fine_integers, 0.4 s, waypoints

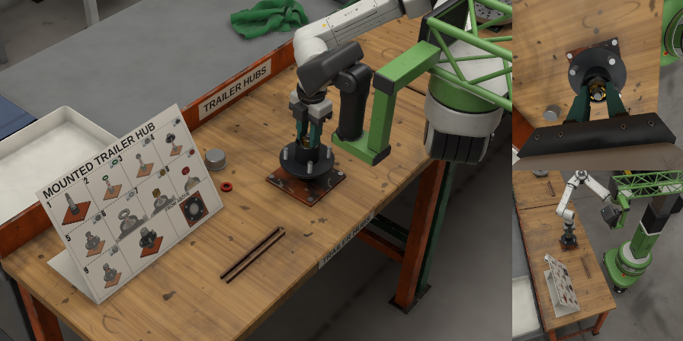R 706 -18 139, 0 0 -100, -100 3 0, 30. Base. Camera -147 1054 1280, 51 -53 -68, -72 -69 0
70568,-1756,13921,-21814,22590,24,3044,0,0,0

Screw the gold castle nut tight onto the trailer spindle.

70583,-1767,13985,-21839,22565,17,4562,-2,-2,1
